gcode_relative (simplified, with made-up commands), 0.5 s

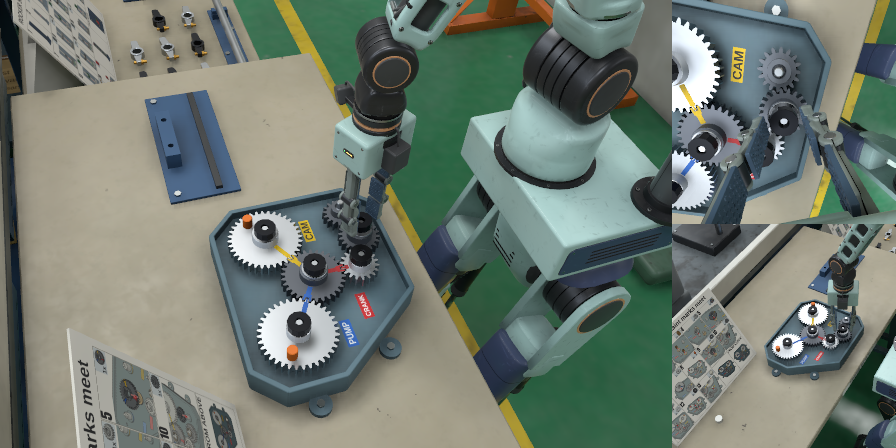R 298 -32 101, 0 -1 -100, -91 -42 0, 40. Base. Camera 605 551 828, -27 -60 -75, -94 34 7

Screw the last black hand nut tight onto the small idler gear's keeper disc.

G91 G1 X0.0 Y0.0 Z0.0 A0.0 B0.0 C0.0 S18.2
